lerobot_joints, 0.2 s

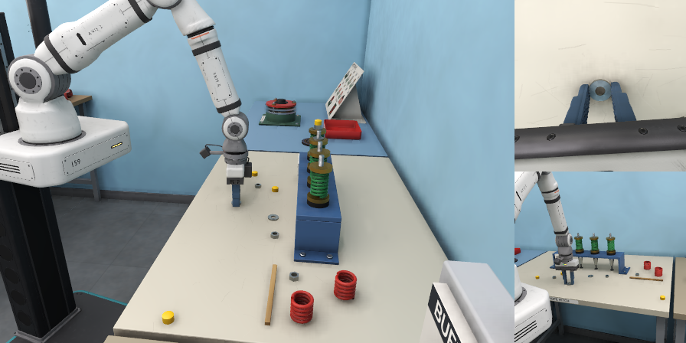R joints -21 53 108 0 19 0, 526 176 12, 0 0 -100, -36 93 0, 27. Torso joints 591. Base. Camera 928 -724 507, -32 87 -38, 94 35 1
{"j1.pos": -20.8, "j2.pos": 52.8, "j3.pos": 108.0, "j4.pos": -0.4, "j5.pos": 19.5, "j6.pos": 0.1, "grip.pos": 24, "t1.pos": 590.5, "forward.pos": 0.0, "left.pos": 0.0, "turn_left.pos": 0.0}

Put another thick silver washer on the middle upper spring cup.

{"j1.pos": -20.8, "j2.pos": 51.6, "j3.pos": 108.3, "j4.pos": -0.6, "j5.pos": 20.3, "j6.pos": 0.3, "grip.pos": 0, "t1.pos": 590.6, "forward.pos": 0.1, "left.pos": 0.0, "turn_left.pos": 0.0}
